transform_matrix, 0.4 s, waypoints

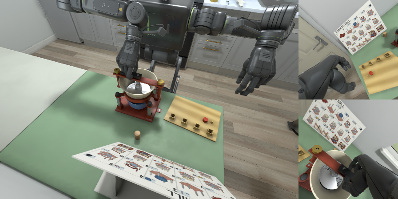R 464 -11 189, -3 -5 -100, 100 2 -3, 9, tips 18 30 107, 18 62 108, 6 45 63, -10 43 56, -22 42 51. L 418 403 231, 0 0 -100, -100 1 0, 45, tips 15 -17 125, 24 -77 126, 6 -77 125, -10 -40 66, -21 -39 60. Base. Camera 866 191 562, -62 -19 -76, -32 95 3
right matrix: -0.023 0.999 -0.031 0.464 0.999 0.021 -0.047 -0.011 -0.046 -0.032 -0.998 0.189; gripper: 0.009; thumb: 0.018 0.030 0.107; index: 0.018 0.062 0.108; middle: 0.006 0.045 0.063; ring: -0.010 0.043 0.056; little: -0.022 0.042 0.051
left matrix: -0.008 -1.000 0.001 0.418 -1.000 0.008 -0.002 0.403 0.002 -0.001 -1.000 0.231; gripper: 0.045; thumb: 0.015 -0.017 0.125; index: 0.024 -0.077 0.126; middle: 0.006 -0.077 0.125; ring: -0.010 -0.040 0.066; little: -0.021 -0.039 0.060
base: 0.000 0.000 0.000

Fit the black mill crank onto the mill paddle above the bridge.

right matrix: -0.023 0.999 -0.031 0.464 0.999 0.022 -0.047 -0.011 -0.046 -0.032 -0.998 0.189; thumb: 0.018 0.029 0.107; index: 0.018 0.063 0.108
left matrix: -0.008 -1.000 0.002 0.418 -1.000 0.008 -0.002 0.402 0.002 -0.002 -1.000 0.232; ring: -0.010 -0.040 0.067; little: -0.021 -0.039 0.059
